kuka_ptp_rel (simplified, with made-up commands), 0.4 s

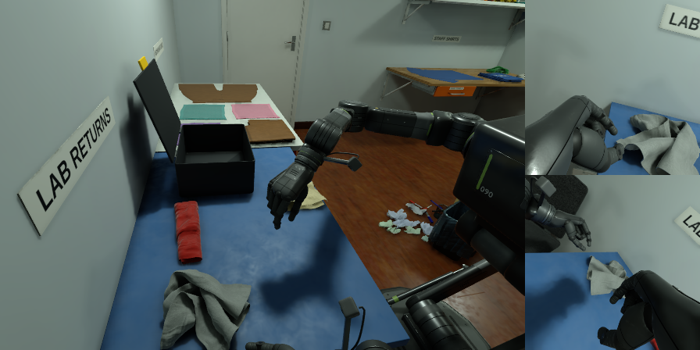R joints 98 32 -83 85 72 -53 23, 643 -60 138, 13 9 -99, 80 57 16, 25, tips 15 20 125, 15 74 125, 6 44 74, -10 41 66, -22 39 59. L joints 60 30 -48 67 27 -18 81, 771 176 52, 54 -66 -52, -84 -45 -30, 6, tips 15 -32 124, 16 -62 125, 6 -44 74, -10 -40 66, -21 -39 59. Torso joints 189. Base. Camera 812 411 577, -19 -82 -53, -98 19 5

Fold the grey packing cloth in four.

R: PTP_REL {A1 -0.10, A2 -0.20, A3 0.00, A4 -0.34, A5 0.00, A6 0.11, A7 -0.16}
R: GRIP(24.6)
L: PTP_REL {A1 -0.07, A2 -0.46, A3 0.42, A4 -0.60, A5 -0.45, A6 0.19, A7 0.18}
L: GRIP(7.6)
L: SET_thumb({thumb_x 0.3, thumb_y 0.6, thumb_z 0.6})
L: SET_index({index_x 0.3, index_y 0.6, index_z -0.8})
L: SET_middle({middle_x 0.6, middle_y 0.0, middle_z 0.5})
L: SET_ring({ring_x 0.0, ring_y 0.0, ring_z 0.9})
L: SET_little({little_x -0.3, little_y 0.0, little_z 0.9})
